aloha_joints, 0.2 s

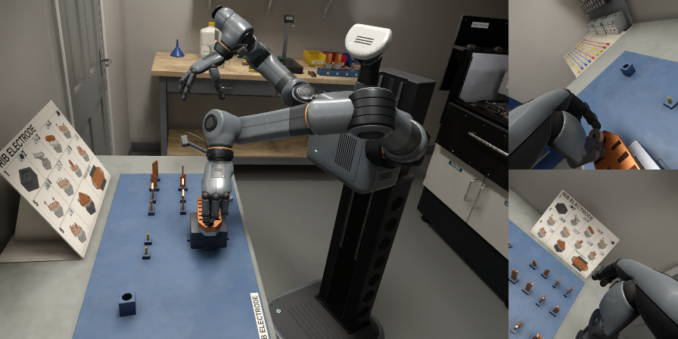R joints 74 105 -36 115 -87 92 -130, 454 -282 305, 0 0 -100, 95 -30 0, 96, tips 17 -13 122, 29 106 123, 6 107 125, -18 107 121. L joints 116 44 -107 101 92 -92 136, 596 93 125, -1 0 -100, -45 -89 0, 10, tips 17 -26 124, 25 -62 124, 6 -44 75, -13 -40 66. Torso joints 585. Base. Camera 938 780 650, -49 -74 -45, -85 51 9
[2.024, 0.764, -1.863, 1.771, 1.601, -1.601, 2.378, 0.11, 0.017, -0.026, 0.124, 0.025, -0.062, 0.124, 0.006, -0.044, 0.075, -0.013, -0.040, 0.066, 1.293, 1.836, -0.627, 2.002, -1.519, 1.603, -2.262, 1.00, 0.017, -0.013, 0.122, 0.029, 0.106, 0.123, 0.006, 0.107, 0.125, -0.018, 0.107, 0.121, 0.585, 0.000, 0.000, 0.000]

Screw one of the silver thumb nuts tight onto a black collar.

[2.003, 0.948, -1.874, 1.971, 1.351, -1.361, 2.024, 0.00, 0.018, -0.039, 0.121, 0.024, -0.054, 0.122, 0.006, -0.044, 0.072, -0.013, -0.040, 0.063, 1.297, 1.827, -0.627, 2.000, -1.525, 1.610, -2.259, 1.00, 0.017, -0.013, 0.122, 0.029, 0.106, 0.124, 0.006, 0.107, 0.125, -0.018, 0.107, 0.121, 0.585, 0.000, 0.000, 0.000]
